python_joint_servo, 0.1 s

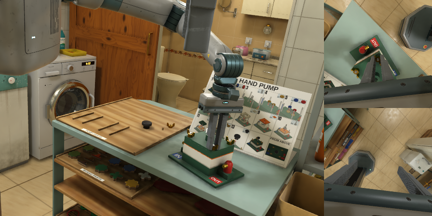R joints 125 58 -98 126 -62 97 -112, 435 -290 496, 0 0 -100, 0 -100 0, 128. L joints 79 41 -103 102 -103 73 -6, 580 223 118, 0 1 -100, -94 -33 0, 16. Torso joints 904. Camera 411 -687 530, -1 95 -32, 99 5 11
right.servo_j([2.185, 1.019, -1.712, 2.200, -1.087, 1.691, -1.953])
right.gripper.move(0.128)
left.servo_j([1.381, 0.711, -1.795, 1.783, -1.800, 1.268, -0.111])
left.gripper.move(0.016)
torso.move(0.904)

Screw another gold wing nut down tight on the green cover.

left.servo_j([1.384, 0.714, -1.798, 1.785, -1.798, 1.262, -0.235])
left.gripper.move(0.000)
